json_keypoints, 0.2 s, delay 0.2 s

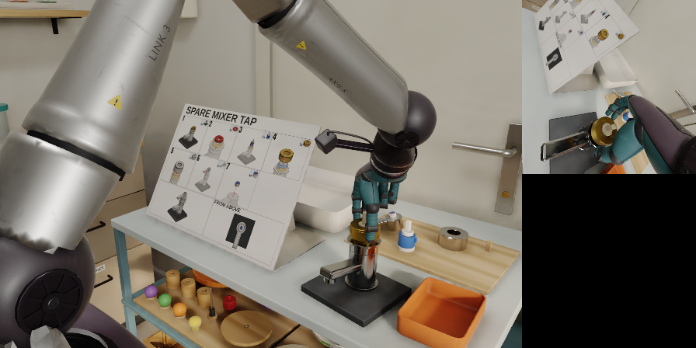R 601 -22 130, -2 1 -100, 77 63 -1, 60, tips 15 9 124, 24 84 125, 6 84 125, -10 40 62, -21 39 57. Base. Camera -39 -345 462, 71 62 -32, 66 -75 -1
{"arm": {"points": [602.8, -22.8, 249.9, 570.2, -47.4, 130.2, 631.9, 3.0, 129.5], "thumb": [15.1, 9.2, 124.4], "index": [23.5, 83.8, 125.4], "middle": [5.9, 84.0, 125.5], "ring": [-9.6, 40.3, 62.0], "little": [-21.5, 39.3, 56.5]}, "base": [0.0, 0.0, 0.000]}

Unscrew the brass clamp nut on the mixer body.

{"arm": {"points": [600.0, -23.1, 248.9, 559.7, -15.2, 129.3, 638.5, -29.4, 128.6], "thumb": [15.1, 8.8, 124.4], "index": [23.6, 83.9, 125.4], "middle": [5.9, 84.2, 125.5], "ring": [-9.6, 40.2, 64.8], "little": [-21.5, 39.2, 59.6]}, "base": [-0.1, 0.1, 0.000]}
